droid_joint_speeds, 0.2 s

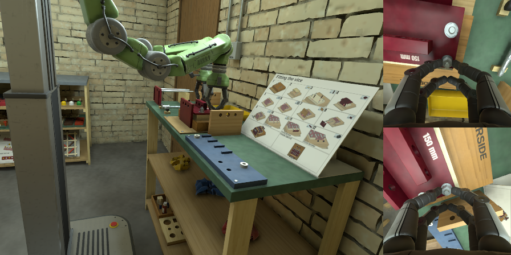R joints -12 12 40 62 117 151 150, 555 -100 952, -1 0 -100, 94 -35 0, 15, tips 19 -16 147, 18 15 147, -18 8 144, -18 -6 144. L joints -13 11 59 33 47 -130 -24, 578 79 951, 0 0 -100, -10 100 0, 15, tips 18 16 146, 18 -16 147, -18 -6 144, -18 8 144. Torso joints 769. Base. Camera 92 -975 1153, 37 88 -29, 93 -36 8

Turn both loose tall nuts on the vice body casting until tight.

[0.03, 0.05, 0.17, -0.37, 0.28, -0.31, -1.81, 0.86, 0.000, -0.015, 0.003, 0.000, 0.009, 0.002, 0.000, 0.009, 0.003, 0.000, -0.010, 0.002, 0.05, -0.17, 0.39, -0.33, -0.14, 0.19, 1.89, 0.86, 0.000, 0.009, 0.002, 0.000, -0.007, 0.003, 0.000, -0.014, 0.004, 0.000, 0.014, 0.004, 0.000, 0.000, 0.000, 0.00]
